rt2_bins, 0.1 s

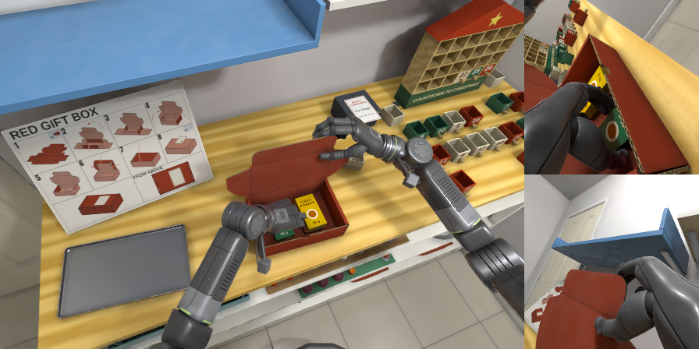R 581 -117 234, 34 86 -38, 35 26 90, 45, tips 16 17 125, 24 77 125, 6 76 125, -10 40 66, -22 39 59. L 513 0 18, 29 -7 -95, 12 99 -4, 62, tips 14 -9 124, 23 -87 125, 7 -85 125, -10 -41 64, -21 -40 58. Base. Camera 207 198 795, 51 -23 -83, -38 -93 2

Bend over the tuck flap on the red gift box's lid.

0 126 128 128 123 117 131 138 128 128 128 128 128 128 128 128 128 128 128 128 128 128 128 128 128 128 128 128 128 94 128 128 128 128 128 128 128 128 128 128 128 128 128 128 128 128 128 128
